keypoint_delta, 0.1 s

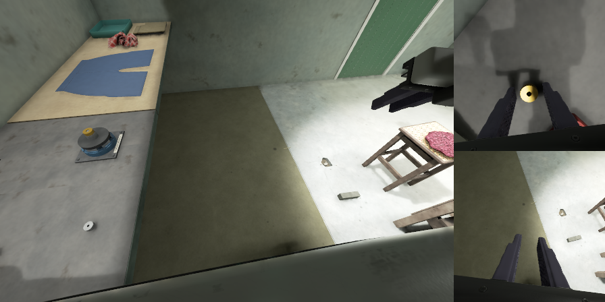R 386 246 331, 14 82 55, 97 1 -26, 28. L -796 509 -1, 0 100 0, 46 0 89, 48. Base. Camera 528, 0 79 61, 100 0 0

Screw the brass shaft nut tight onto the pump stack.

L500500499482500466518500537 B500500500
